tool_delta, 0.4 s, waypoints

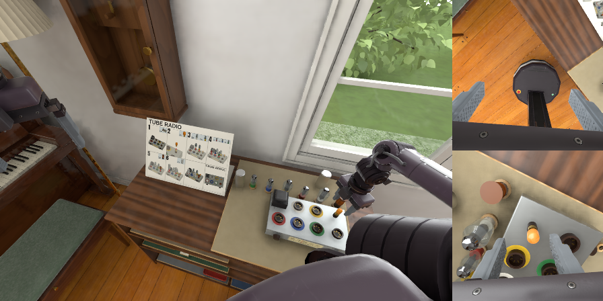R 436 661 354, 0 100 0, 23 0 -97, 56. L -333 248 238, 0 100 0, 88 0 48, 110. Base. Head -29 46. Camera 798, 0 72 70, 100 0 0

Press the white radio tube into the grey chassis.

R500441489500500428500 L501500500500500500500 B500500500 E501500
